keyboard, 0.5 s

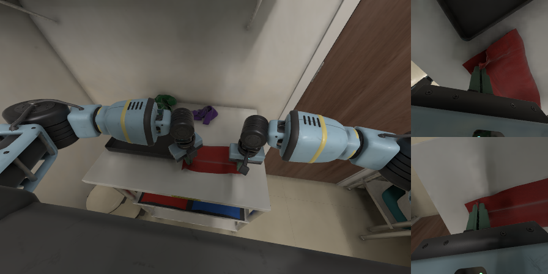R 137 491 259, 0 100 -1, -99 0 12, 2. L -67 487 288, 0 100 0, 78 0 62, 2. Base. Head 8 50. Camera 517, 0 76 65, 100 0 0

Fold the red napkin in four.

R> f3 w1 x2 L> f6 s2 x2
